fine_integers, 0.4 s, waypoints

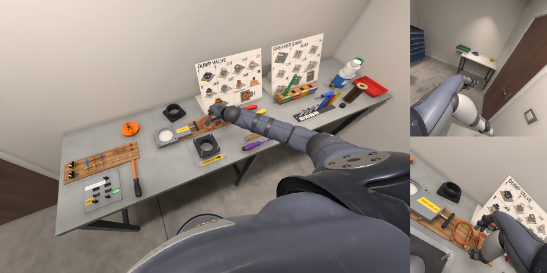R 578 -268 975, 17 -2 -99, 99 1 17, 44, tips 15 16 124, 24 73 125, 6 77 125, -10 40 66, -21 39 60. L 398 404 1462, 74 40 -54, 48 -88 0, 96, tips 15 12 123, 21 -106 124, 4 -106 125, -13 -107 122, -28 -104 102. Base. Head -22 57. Camera 115 -26 1615, 50 -21 -84, -38 -92 0
57815,-26765,97517,21094,21355,1562,4366,1522,1624,12447,2394,7276,12549,604,7703,12542,-1017,3972,6599,-2106,3873,6003,39848,40415,146232,-24870,-6341,-13577,9600,1506,1199,12309,2109,-10568,12423,399,-10622,12529,-1252,-10690,12154,-2811,-10441,10220,0,0,0,-3898,10000

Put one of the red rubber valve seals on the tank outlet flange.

59542,-25919,92877,22008,22284,46,2338,1518,2501,12454,2392,6453,12551,604,6419,12553,-1031,3987,6578,-2135,3860,6063,39816,40394,146248,-24864,-6340,-13585,9600,1505,1199,12309,2109,-10568,12423,399,-10622,12529,-1252,-10690,12154,-2811,-10441,10220,-2,0,-11,-3877,9980
